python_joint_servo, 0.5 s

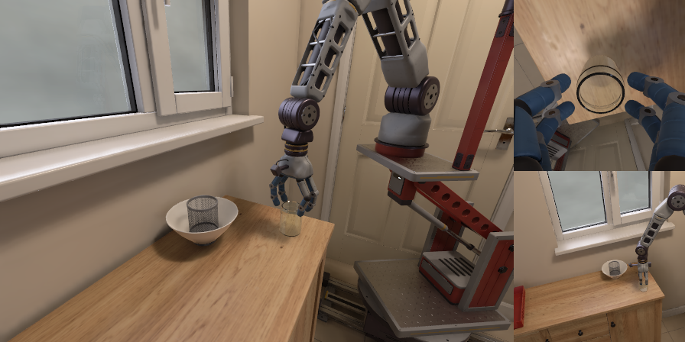R joints -27 41 114 0 24 75, 683 227 893, 0 0 -100, 67 -74 0, 62, tips 18 -39 147, 18 39 147, -18 39 147, -18 -39 147. Torso joints 497. Camera 830 801 1213, -7 -93 -35, -100 8 1
arm.servo_j([-0.468, 0.719, 1.994, 0.002, 0.426, 1.301])
arm.gripper.move(0.062)
arm.move_thumb(0.018, -0.039, 0.147)
arm.move_index(0.018, 0.039, 0.147)
arm.move_middle(-0.018, 0.039, 0.147)
arm.move_ring(-0.018, -0.039, 0.147)
torso.move(0.497)

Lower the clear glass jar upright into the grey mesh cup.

arm.servo_j([-0.468, 0.727, 1.995, 0.002, 0.417, 1.302])
arm.gripper.move(0.051)
arm.move_thumb(0.018, -0.033, 0.147)
arm.move_index(0.018, 0.032, 0.146)
arm.move_middle(-0.018, 0.032, 0.146)
arm.move_ring(-0.018, -0.032, 0.147)
